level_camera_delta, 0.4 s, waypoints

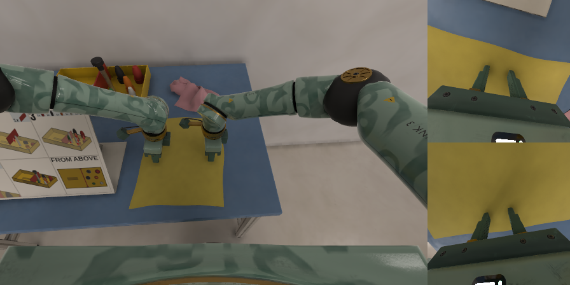R -10 579 334, -7 100 -1, -4 1 100, 40. L -195 578 329, -19 98 0, -3 0 100, 40. Base. Head 0 57. Camera 593, 0 84 54, 100 0 0

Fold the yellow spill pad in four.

R500503500499500500490 L499502500500500501490 B500500500
